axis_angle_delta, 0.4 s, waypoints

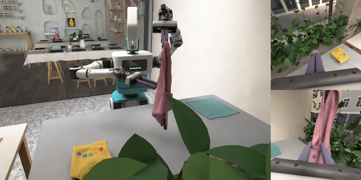R 602 15 1108, 70 70 -14, 71 -70 0, 38. L 647 34 1341, 76 -27 -59, -34 -94 0, 3. Base. Camera 1498 -323 1478, -90 22 -38, 24 97 0

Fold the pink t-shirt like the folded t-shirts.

right position: 0.9 0.8 -0.1; rotation: 0.40 -0.45 -0.80 0.2
left position: 0.0 0.0 0.0; gripper: 0.1
base: 0.0 0.0 0.0
